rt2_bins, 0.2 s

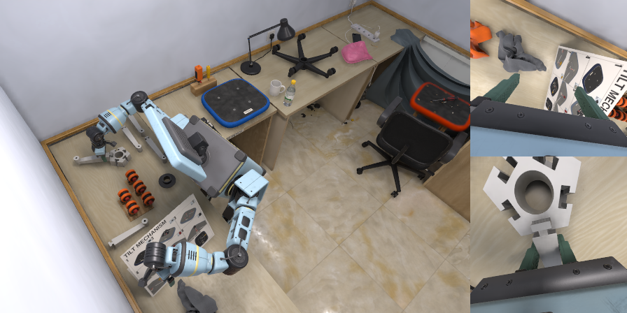R 347 -607 791, 0 1 -100, 58 82 1, 35. L 571 239 1051, 0 0 -100, 0 -100 0, 110. Base. Camera 704 633 2333, -48 -36 -80, -68 73 7

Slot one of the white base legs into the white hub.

0 128 128 125 128 128 128 198 128 128 128 128 128 128 0 128 128 128
